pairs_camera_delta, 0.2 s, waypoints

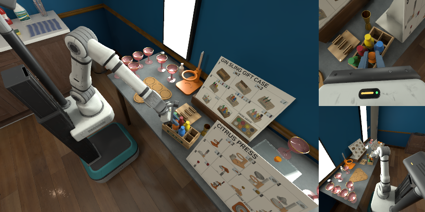R 97 88 851, 59 54 60, -11 79 -61, 20. Base. Camera 857, 0 -62 -79

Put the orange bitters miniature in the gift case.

position x=+0 y=+3 z=+4 grip=-20 | base forward=+0 left=+0 turn_left=+0.0
